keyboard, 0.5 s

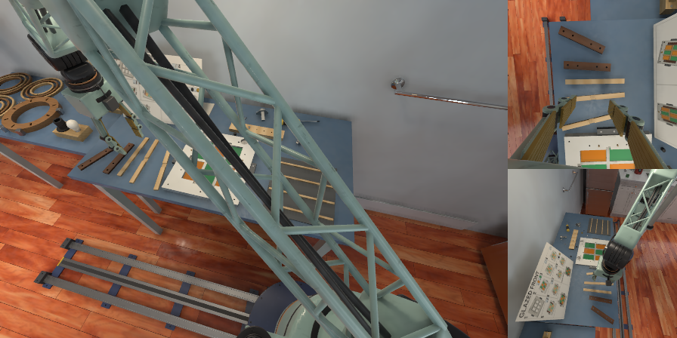R -479 592 540, 0 100 0, 40 0 91, 83. Base. Camera 1581, 0 82 57, 100 0 0

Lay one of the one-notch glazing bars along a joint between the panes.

> d4 f19 e36 x51
